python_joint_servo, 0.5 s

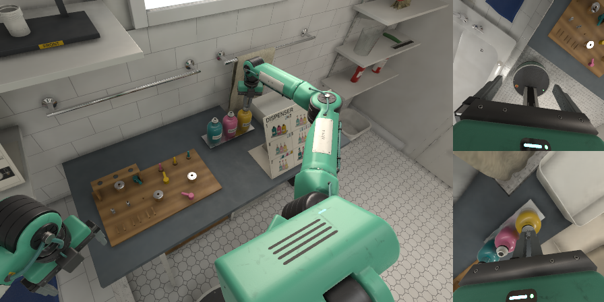R joints 109 77 -120 60 -81 82 -145, 516 -780 169, 0 0 -100, -81 -58 0, 10. L joints 111 38 -85 117 -67 99 -99, 454 121 371, 0 0 -100, 0 -100 0, 110. Torso joints 599. Base. Camera 149 98 957, 29 -56 -78, -84 -54 8
right.servo_j([1.908, 1.351, -2.092, 1.042, -1.414, 1.436, -2.531])
right.gripper.move(0.010)
left.servo_j([1.937, 0.663, -1.476, 2.034, -1.167, 1.721, -1.727])
left.gripper.move(0.110)
torso.move(0.599)
base.move(0.000, 0.000, 0.000)

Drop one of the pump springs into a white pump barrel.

right.servo_j([1.907, 1.351, -2.092, 1.041, -1.413, 1.436, -2.531])
right.gripper.move(0.022)
